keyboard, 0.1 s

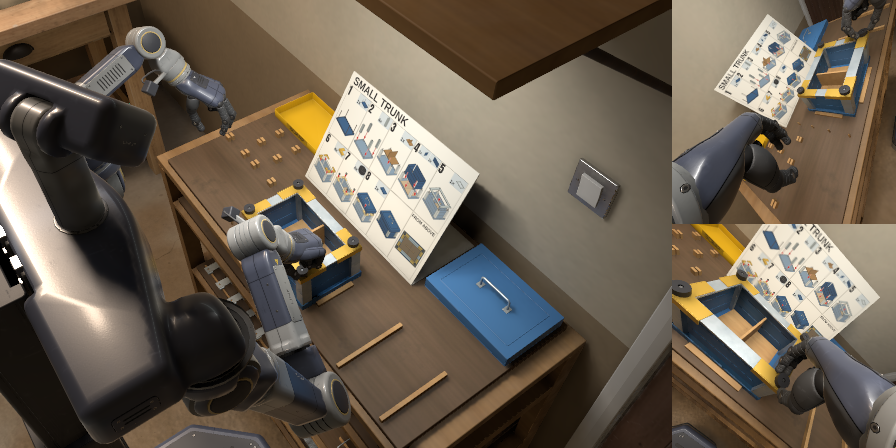R -76 1083 811, 0 100 0, 70 0 72, 20, tips 7 30 123, 24 63 125, 8 67 126, -10 42 56, -22 41 51. L -285 1002 1153, 0 100 -1, -100 0 8, 34, tips 15 -22 124, 24 -72 126, 6 -71 125, -10 -40 66, -22 -39 60. Base. Camera 1222, 0 76 65, 100 0 0

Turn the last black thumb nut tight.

R> z11 thumb 3 -6 1 index 1 5 0 middle 0 5 -1 ring 0 -1 2 little 0 -1 2
